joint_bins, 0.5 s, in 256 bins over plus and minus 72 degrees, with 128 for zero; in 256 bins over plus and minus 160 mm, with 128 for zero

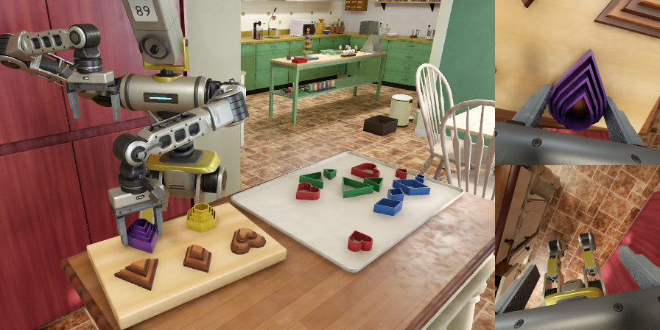R joints 127 36 -90 112 -54 98 -102, 325 -106 252, 0 0 -100, 0 -100 0, 110. L joints 99 14 -109 55 107 -82 81, 577 115 50, 0 0 -100, 67 -74 0, 70. Torso joints 402. Base. Camera 1267 469 546, -91 -14 -40, -16 99 1

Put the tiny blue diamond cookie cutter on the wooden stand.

128 128 128 128 128 128 128 255 128 128 128 128 128 128 128 197 128 128 128 128
